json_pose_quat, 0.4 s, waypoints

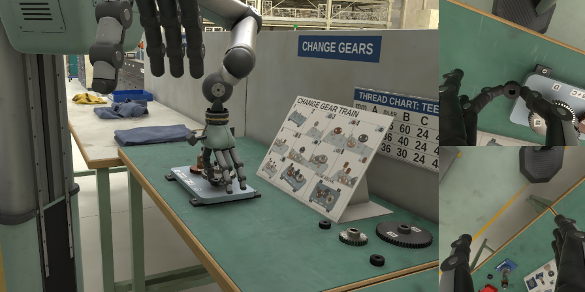R 375 -397 422, 0 0 -100, 0 100 0, 126, tips 0 -75 145, 23 74 147, 0 74 147, -23 74 147. L 256 237 96, 0 0 -100, -82 57 0, 21, tips 0 21 143, 23 -81 144, 0 -18 145, -23 -79 144. Base. Camera 553 -763 450, -27 93 -25, 96 28 2
{"right": {"position": [0.375, -0.397, 0.422], "rotation": [0.001, 0.000, -1.000, -0.001], "gripper": 0.126, "thumb": [0.000, -0.075, 0.145], "index": [0.023, 0.074, 0.147], "middle": [0.000, 0.074, 0.147], "ring": [-0.023, 0.074, 0.147]}, "left": {"position": [0.256, 0.237, 0.096], "rotation": [0.001, -0.462, 0.887, -0.001], "gripper": 0.021, "thumb": [0.000, 0.021, 0.143], "index": [0.023, -0.081, 0.144], "middle": [0.000, -0.018, 0.145], "ring": [-0.023, -0.079, 0.144]}, "base": [0.000, 0.000, 0.000]}

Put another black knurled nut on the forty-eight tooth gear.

{"right": {"position": [0.375, -0.396, 0.422]}, "left": {"position": [0.237, 0.316, 0.129], "rotation": [-0.003, -0.747, 0.665, 0.000], "gripper": 0.006, "thumb": [0.000, -0.006, 0.131], "index": [0.023, -0.078, 0.145], "middle": [0.000, 0.022, 0.122], "ring": [-0.023, -0.077, 0.145]}}
